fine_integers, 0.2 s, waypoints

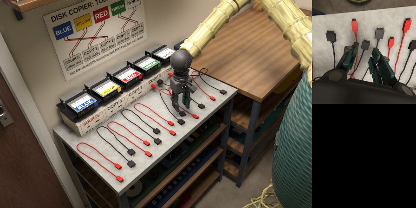R 583 -261 52, 1 1 -100, 72 70 1, 39. Camera 310 626 861, 31 -69 -65, -93 -35 -7
58276,-26145,5172,12216,28873,188,3914

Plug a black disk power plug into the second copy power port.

58440,-26635,4172,12226,28868,188,3511
